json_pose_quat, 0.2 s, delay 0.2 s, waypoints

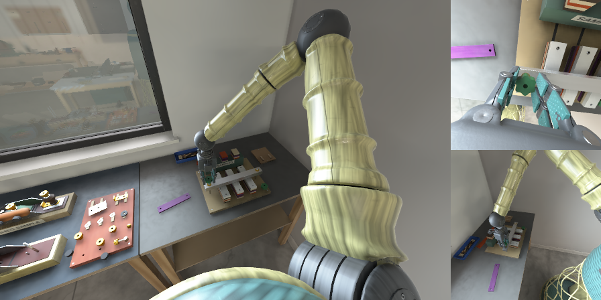R 631 -283 124, 0 0 -100, -35 -94 0, 35. Base. Camera 122 -48 757, 65 -43 -63, -55 -83 0
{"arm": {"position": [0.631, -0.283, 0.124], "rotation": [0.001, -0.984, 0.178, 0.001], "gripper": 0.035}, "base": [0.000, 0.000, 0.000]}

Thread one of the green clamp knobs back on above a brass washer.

{"arm": {"position": [0.631, -0.284, 0.116], "rotation": [0.001, -0.984, 0.180, 0.000], "gripper": 0.025}, "base": [0.001, 0.000, 0.000]}
